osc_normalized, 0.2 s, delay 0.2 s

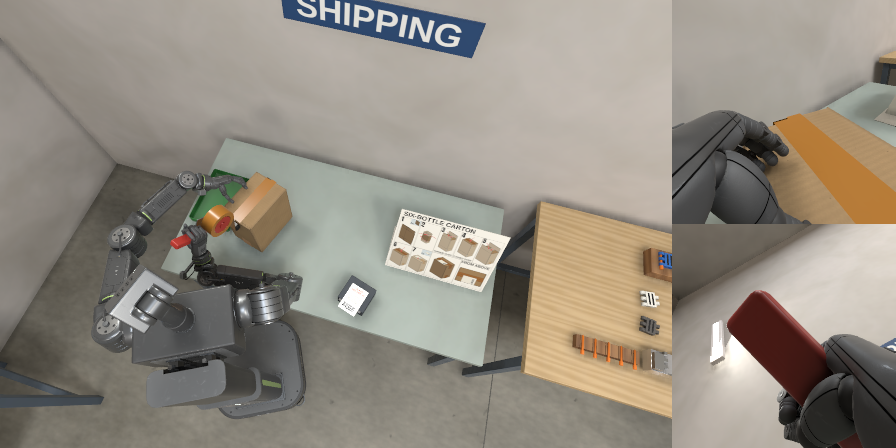R 402 47 1168, 79 48 37, -2 -59 81, 0, tips 2 42 94, 16 27 78, 6 31 69, -7 23 66, -17 26 67. L 579 -123 1017, -41 -48 -78, -62 77 -15, 62, tips 14 -2 105, 18 -77 105, 3 -77 105, -11 -77 102, -23 -78 90. Base. Camera -205 -364 2370, 40 -8 -91, -18 -98 0

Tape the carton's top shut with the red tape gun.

[0.011, -0.013, 0.020, -0.035, -0.042, 0.000, 1.00, 0.000, 0.000, 0.000, 0.000, 0.000, 0.000, 0.000, 0.000, 0.000, 0.000, 0.000, 0.000, 0.000, 0.000, 0.000, -0.001, 0.002, 0.000, 0.000, 0.000, 0.000, -0.52, -0.009, 0.002, -0.003, 0.000, 0.000, 0.000, 0.000, 0.000, 0.000, 0.002, 0.007, 0.000, 0.000, 0.000, 0.000, 0.000, 0.000, 0.000]
